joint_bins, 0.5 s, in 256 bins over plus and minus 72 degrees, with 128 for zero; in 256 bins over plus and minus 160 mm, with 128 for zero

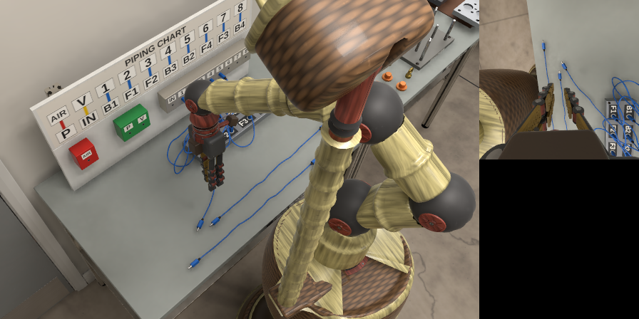R joints -27 -41 83 80 8 66 -77, 341 198 195, -19 4 -98, 97 19 -18, 23. Torso joints 262. Base. Camera -272 497 1287, 48 -30 -83, -50 -87 2

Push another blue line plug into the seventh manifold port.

102 127 134 133 115 106 115 44 130 128 128 128
